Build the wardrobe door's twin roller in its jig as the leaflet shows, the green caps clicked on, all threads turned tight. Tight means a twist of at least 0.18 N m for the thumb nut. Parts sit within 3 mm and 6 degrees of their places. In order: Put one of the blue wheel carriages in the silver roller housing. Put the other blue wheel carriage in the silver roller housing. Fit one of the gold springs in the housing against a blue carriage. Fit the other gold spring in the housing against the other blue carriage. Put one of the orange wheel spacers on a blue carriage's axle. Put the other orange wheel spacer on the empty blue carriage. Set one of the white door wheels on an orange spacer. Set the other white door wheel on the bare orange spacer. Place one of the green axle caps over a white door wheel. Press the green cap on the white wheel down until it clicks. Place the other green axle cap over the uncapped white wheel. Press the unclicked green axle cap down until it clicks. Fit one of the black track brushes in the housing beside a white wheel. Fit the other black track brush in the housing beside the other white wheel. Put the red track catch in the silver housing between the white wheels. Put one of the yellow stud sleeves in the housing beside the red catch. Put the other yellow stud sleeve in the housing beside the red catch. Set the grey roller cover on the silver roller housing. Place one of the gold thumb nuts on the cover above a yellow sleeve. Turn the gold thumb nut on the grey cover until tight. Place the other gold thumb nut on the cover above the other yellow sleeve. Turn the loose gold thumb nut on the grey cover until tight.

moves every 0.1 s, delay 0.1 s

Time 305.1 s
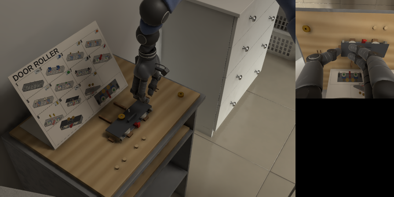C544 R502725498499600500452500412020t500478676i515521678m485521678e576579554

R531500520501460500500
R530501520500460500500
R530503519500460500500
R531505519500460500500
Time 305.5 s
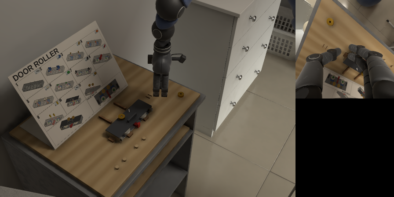C544 R515727507499600500510500400020t500478676i515521678m485521678e588571553

R531506519500459500500
R530509519501460500500
R528514519501462500500
R526517517501465500500
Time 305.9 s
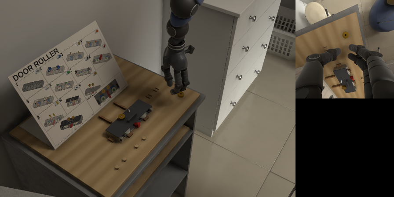C544 R527731516499600500564500423020t500478676i515521678m485521678e596567553

R519516512500475500500
R512513507500484500500
R506507503
hold
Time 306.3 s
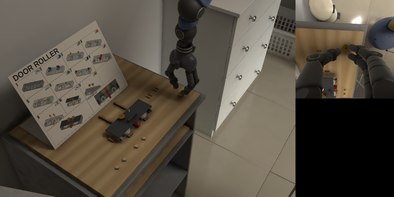C544 R533737519499600500582500442020t500478676i515521678m485521678e597567554

hold
hold
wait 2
R500500499500499500500
hold
